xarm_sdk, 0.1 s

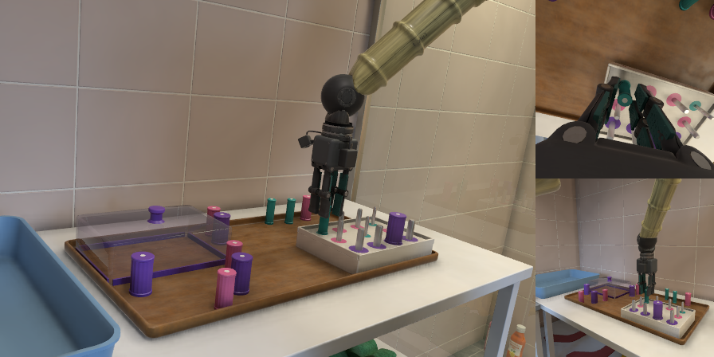R 691 -230 106, 1 0 -100, -12 -99 0, 28. Camera 96 612 372, 66 -72 -21, -72 -69 11
arm.set_servo_cartesian([691.3, -230.4, 106.1, 179.9, -0.6, -7.1])
arm.set_gripper_position(212)

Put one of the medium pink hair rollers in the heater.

arm.set_servo_cartesian([691.5, -230.8, 107.8, 179.9, -0.5, -7.1])
arm.set_gripper_position(256)
